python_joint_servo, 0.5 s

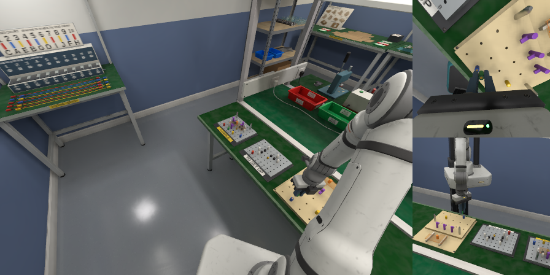R joints 16 36 126 -1 19 -34, 460 -113 830, -1 0 -100, 32 -95 0, 13. Torso joints 518. Base. Camera 0 175 1551, 66 22 -72, 31 -95 0
arm.servo_j([0.273, 0.620, 2.196, -0.009, 0.334, -0.596])
arm.gripper.move(0.013)
torso.move(0.518)
base.move(0.000, 0.000, 0.000)

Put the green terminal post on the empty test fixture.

arm.servo_j([0.065, 0.706, 1.975, -0.002, 0.469, -0.394])
arm.gripper.move(0.007)
